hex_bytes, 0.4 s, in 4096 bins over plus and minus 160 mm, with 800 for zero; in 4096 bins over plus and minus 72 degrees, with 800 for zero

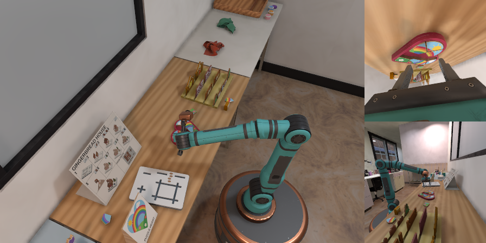R 20 1370 1110, -1 70 72, -100 0 -2, 67. Base. Camera 1453, 1 75 66, 100 -1 0

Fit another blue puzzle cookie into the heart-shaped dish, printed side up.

958BDC3CD6708DC62C653800800800
